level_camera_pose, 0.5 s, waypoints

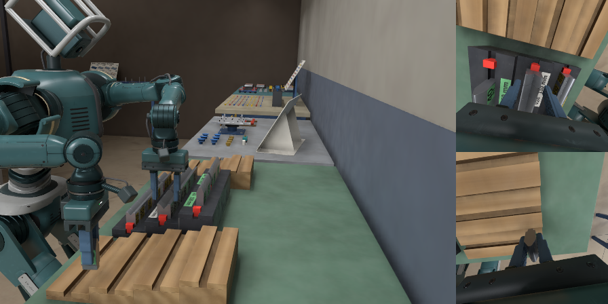R -257 381 686, -1 100 -1, 0 -1 -100, 20. L -153 360 964, 0 100 2, -99 0 12, 46. Base. Camera 470, 1 24 97, 100 -3 0
R436595421499600499500499400020 L462590491500600502401500512046 B500500500

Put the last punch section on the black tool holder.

R453589445500600499555499416000 L467584534500600502401500512046
